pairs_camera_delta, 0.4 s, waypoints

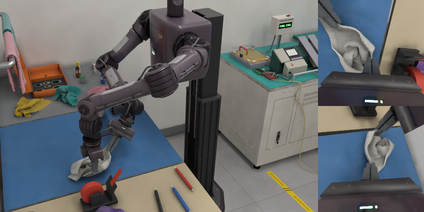R -208 182 1494, -50 87 -4, -82 -49 -29, 2. L -252 243 1383, -2 85 52, 44 48 -76, 2. Base. Camera 1744, -1 -86 -50

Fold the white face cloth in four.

R: position x=-7 y=-38 z=+3 rotation rx=+0.0 ry=-3.2 rz=-2.0 grip=-2 | L: position x=+7 y=-36 z=-3 rotation rx=+4.4 ry=-14.8 rz=-5.3 grip=-2
